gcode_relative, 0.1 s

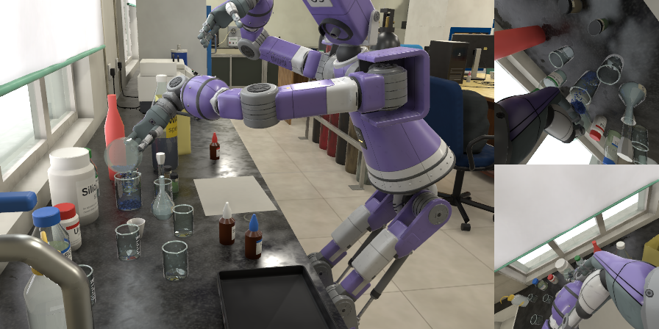R 459 -52 1266, 17 80 -57, 86 -41 -32, 96, tips 15 -12 123, 21 106 124, 4 106 125, -13 107 122. L 689 82 972, 34 91 -24, -61 41 68, 0, tips 18 -40 124, 21 -54 126, 5 -48 122, -13 -51 122. Camera 591 1204 1302, -16 -93 -32, -99 16 2

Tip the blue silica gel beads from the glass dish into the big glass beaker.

T2 G91 G1 X0.2 Y-1.3 Z0.4 A1.5 B-0.3 C-0.5 S0.0
